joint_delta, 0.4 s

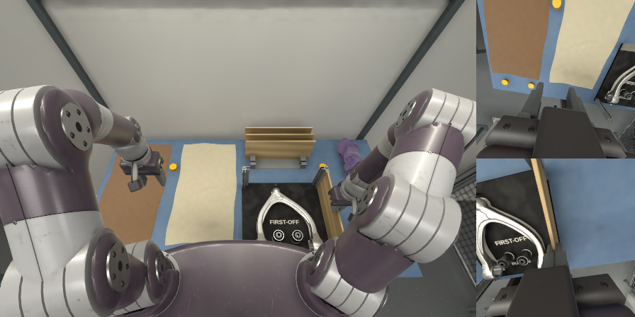R joints 32 25 39 109 1 6 -33, 309 -343 141, 0 0 -100, 0 -100 0, 5. L joints 14 -7 45 107 -1 35 -13, 340 259 283, -1 1 -100, 0 -100 -1, 48. Torso joints 825. Base. Head 0 56. Camera 13 -1 889, 56 0 -83, 0 -100 0

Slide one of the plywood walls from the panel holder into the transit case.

R502509504493507494494495 L499500500500499501501500 B500500500
